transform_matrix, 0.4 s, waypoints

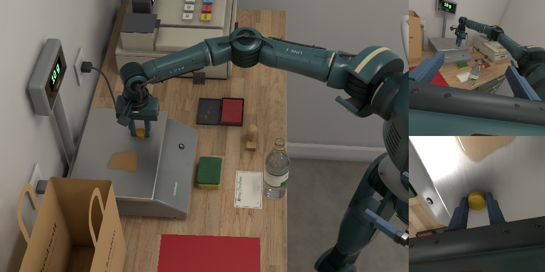R 488 -614 118, 0 -1 -100, 70 -71 1, 31. L 343 68 392, 5 -100 -7, -99 -5 10, 110. Camera 1072 394 1386, -42 -52 -75, -77 64 -2
right matrix: 0.710 0.705 0.003 0.488 0.705 -0.710 -0.009 -0.614 -0.005 0.009 -1.000 0.118; gripper: 0.031
left matrix: 0.102 -0.994 0.046 0.343 -0.069 -0.053 -0.996 0.068 0.992 0.099 -0.074 0.392; gripper: 0.110

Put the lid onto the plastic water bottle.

right matrix: 0.635 0.773 0.018 0.480 0.772 -0.635 0.024 -0.601 0.029 -0.002 -1.000 0.146; gripper: 0.000
left matrix: 0.103 -0.994 0.045 0.343 -0.069 -0.053 -0.996 0.068 0.992 0.099 -0.074 0.392
